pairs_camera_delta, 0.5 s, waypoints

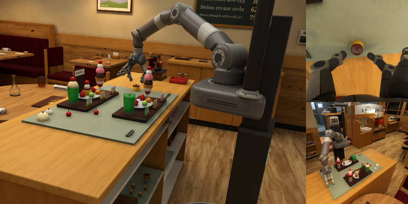R -109 -153 1712, -7 96 29, -89 -19 42, 61, tips 0 -43 176, 30 125 157, 0 41 178, -30 124 157. Base. Camera 444, 7 -96 -29

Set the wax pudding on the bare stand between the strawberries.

position x=-5 y=+39 z=+11 grip=-1 thumb thumb_x=+0 thumb_y=+0 thumb_z=+0 index index_x=+0 index_y=-1 index_z=+0 middle middle_x=+0 middle_y=+0 middle_z=+0 ring ring_x=+0 ring_y=-1 ring_z=+1
